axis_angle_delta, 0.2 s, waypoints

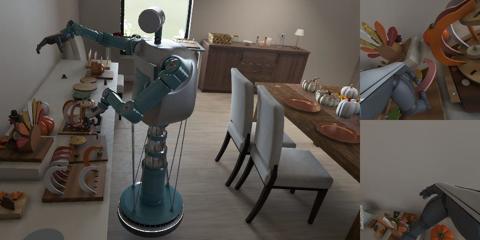R 552 -248 493, 28 81 -52, 93 -36 -6, 96, tips 15 -12 123, 24 106 124, 7 106 125. L 379 -98 76, 0 0 -100, -99 -14 0, 10, tips 17 -29 106, 18 -64 108, 6 -44 65. Base. Camera 755 1417 907, -49 -76 -43, -86 49 11

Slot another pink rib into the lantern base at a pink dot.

right position: -0.6 1.9 -3.3; rotation: 0.03 0.99 -0.13 20.9; thumb: 0.0 0.0 0.0; index: 0.0 -0.1 0.0; middle: 0.0 0.0 0.0
left position: 0.0 0.0 0.1; gripper: 0.0; thumb: 0.0 -0.2 -0.1; index: 0.0 0.4 -0.2; middle: 0.0 0.0 0.0
